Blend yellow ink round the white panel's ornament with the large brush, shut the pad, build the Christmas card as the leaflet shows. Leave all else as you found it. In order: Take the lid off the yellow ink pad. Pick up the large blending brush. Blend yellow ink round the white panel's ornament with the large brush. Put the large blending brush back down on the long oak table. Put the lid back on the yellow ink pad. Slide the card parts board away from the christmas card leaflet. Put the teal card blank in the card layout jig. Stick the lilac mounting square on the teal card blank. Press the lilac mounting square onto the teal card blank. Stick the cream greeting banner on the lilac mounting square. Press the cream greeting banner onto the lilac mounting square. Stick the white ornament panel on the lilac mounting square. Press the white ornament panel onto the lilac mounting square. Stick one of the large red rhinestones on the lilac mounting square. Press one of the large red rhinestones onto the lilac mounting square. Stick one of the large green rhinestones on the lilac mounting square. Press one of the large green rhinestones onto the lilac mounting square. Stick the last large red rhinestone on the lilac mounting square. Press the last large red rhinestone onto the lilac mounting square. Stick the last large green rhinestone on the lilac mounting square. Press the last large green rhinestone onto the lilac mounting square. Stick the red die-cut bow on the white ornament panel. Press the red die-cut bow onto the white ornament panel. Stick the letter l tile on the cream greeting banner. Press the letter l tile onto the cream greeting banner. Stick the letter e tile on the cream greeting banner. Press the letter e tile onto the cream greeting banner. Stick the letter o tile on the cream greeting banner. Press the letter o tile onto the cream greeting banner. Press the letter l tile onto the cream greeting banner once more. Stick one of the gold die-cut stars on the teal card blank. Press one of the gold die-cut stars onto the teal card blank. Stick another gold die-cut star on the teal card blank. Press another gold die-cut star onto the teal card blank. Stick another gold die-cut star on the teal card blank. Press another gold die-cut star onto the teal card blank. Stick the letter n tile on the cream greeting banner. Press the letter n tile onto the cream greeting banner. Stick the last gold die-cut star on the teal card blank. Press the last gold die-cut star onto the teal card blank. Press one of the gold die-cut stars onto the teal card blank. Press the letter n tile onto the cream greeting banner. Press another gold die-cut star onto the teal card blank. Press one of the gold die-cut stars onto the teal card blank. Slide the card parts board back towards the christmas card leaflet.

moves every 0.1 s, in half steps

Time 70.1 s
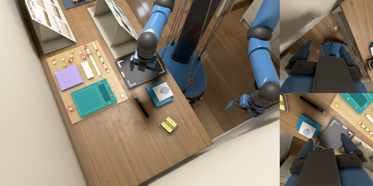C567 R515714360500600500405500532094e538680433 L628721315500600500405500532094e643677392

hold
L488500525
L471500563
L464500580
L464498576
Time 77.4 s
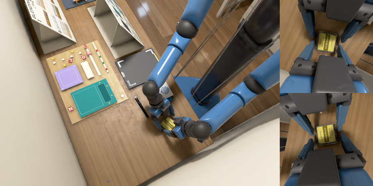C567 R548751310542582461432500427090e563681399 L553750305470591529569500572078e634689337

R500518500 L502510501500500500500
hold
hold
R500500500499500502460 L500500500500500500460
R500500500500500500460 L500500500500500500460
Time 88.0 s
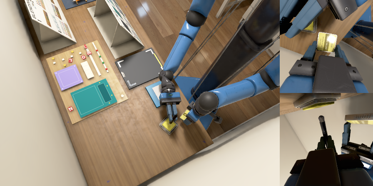C567 R552729305510499400600500510012e579689425 L576739313500600500569500572063e650687343

R506526496
R503518499
R502512501
R500508500
R500508500
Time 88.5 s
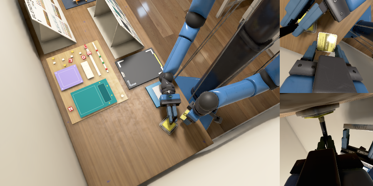C567 R553732305510499401599500510012e578689422 L576739313500600500569500572063e649687343

hold
hold
R497484514
R493462532
R486458558
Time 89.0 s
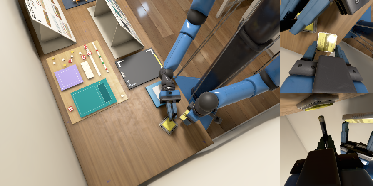C567 R552727310510500401599500510012e580689428 L576739312500600501569499572063e650687343

R485470580
R482480589
R481486591
R480492588
R480498588
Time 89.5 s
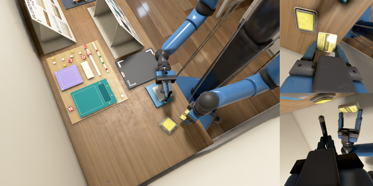C567 R546724334510500401599500510012e592688441 L576739313500600500569500572063e649687343

R480506588
R481510587
R484512577
R486514563
R490512546
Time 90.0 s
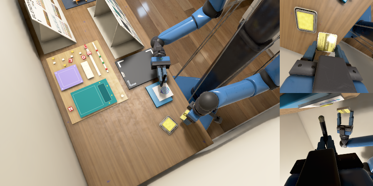C567 R542727355510500400600500510012e601687439 L576739313500600500569500572063e650687343

R494508530
R497502514
R498500504
hold
hold
hold
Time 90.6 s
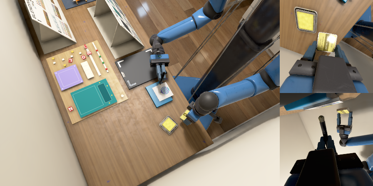C567 R541727358510500401599500510012e601687437 L576739313500600500569500572063e650687343

R500514500498502499500
R500526500
R500522500
R500512500
R500506500
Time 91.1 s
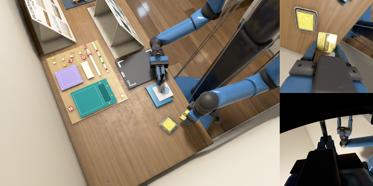C567 R541732358509499400600500509012e599688436 L576739313500600500569500572063e650687343

hold
hold
hold
R518504509
R538504519
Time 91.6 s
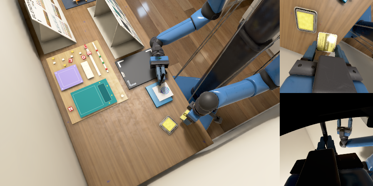C567 R541732358509499400600500509012e600687437 L576739313500600500569500572063e650687343

R547502522
R544502520
R513502506
R479504489
R459504479
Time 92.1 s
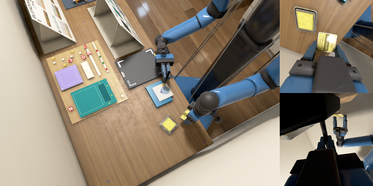C567 R547732361509499400600500509012e604686437 L576739313500600500569500572063e650687343

R453504478
R453502478 L498500499
R456502480
R458502481
R462502481
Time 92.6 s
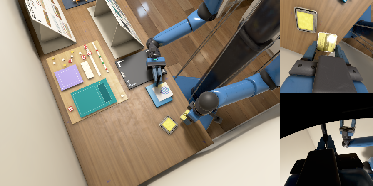C567 R536732356510498400600499510012e593688435 L576739313500600500569500572063e650687343

R493502492
R526502506
R545502514
R551502514
R553502515
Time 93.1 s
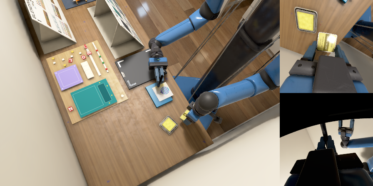C567 R541732357509499400600501509012e598688437 L576739313500600500569500572063e650687343

R550502516
R546502514
R539502511
R512502499
R480502486
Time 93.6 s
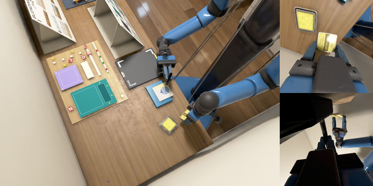C567 R550732359509499400600500509012e606686440 L576739313500600500569500572063e650687343

R462502478
R455502477
R455502477
R457504478
R457504478
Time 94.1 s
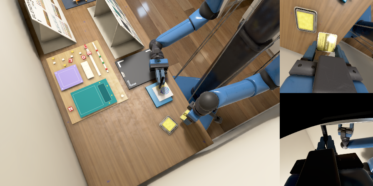C567 R539732354510498400600499510012e595688436 L576739313500600500569500572063e650687343

R462502481
R495502493
R527504505
R546502510
R548502511
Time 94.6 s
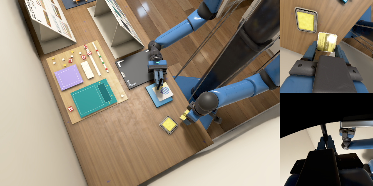C567 R540732352509498400600501509012e596688437 L576739312500600500569500572063e650687343

R519504498
R484504483
R463504475
R462504474
R493504487
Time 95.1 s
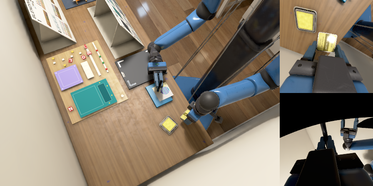C567 R537732349510498400600499510012e592689436 L576739313500600500569500572063e650687343

R525504504
R547504513
R551504514
R535504511
hold
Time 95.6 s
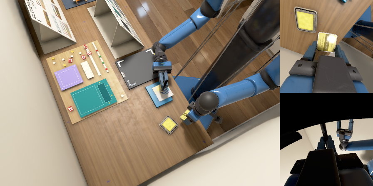C567 R545732350509498400600501509012e598687439 L576739313500600500569500572063e650687343

hold
hold
R486504488
R471504477
R461504471
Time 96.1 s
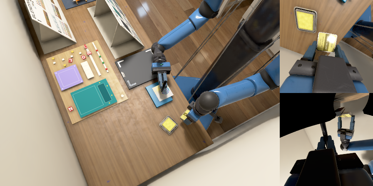C567 R542732348509499400600499509012e595688438 L576739313500600500569500572063e650687343

R464504473
R493504487
R526504506
R546504516
R548504515
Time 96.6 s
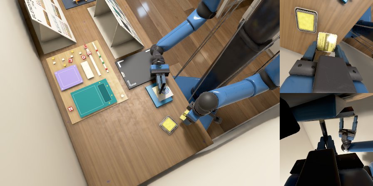C567 R542732346508498400600501508012e595688439 L576739312500600501569500572063e649687343

R521504499
R485504481
R465504471
R463504470
R493504487
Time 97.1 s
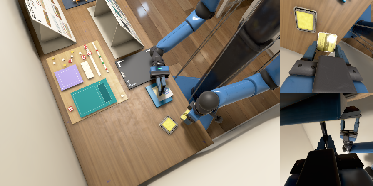C567 R541732343509499400600499509012e591689437 L576739313500600500569500572063e650687343

R525502508
R544502520
R548502524
R548502524
R547504522
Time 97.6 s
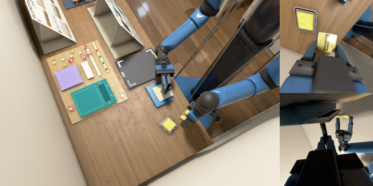C567 R549732346509498400600500509012e598687442 L576739313500600500569500572063e650687343

R544504520
R538502517
R513504502
R483504485
R465504476
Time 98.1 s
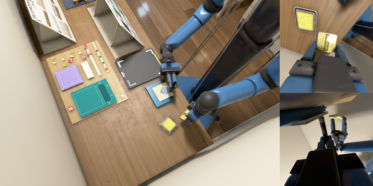C567 R554732348509499400600499509012e601686445 L576739313500600500569500572063e650687343

R459504470
R457504469
R457504469
R459504470
R463504475
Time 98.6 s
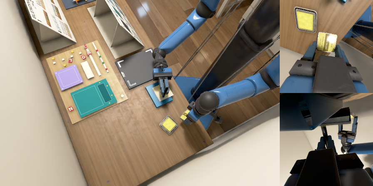C567 R544732340510498401599499510012e592688438 L576739313500600500569500572063e650687343

R491504491
R522504509
R541504521
R546504523
R548504524
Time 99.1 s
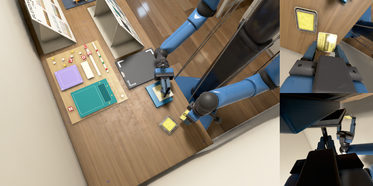C567 R548732342509498400600501509012e595688441 L576739312500600500569500572063e649687343

R546504523
R544504524
R539504524
R518504531
R496504538
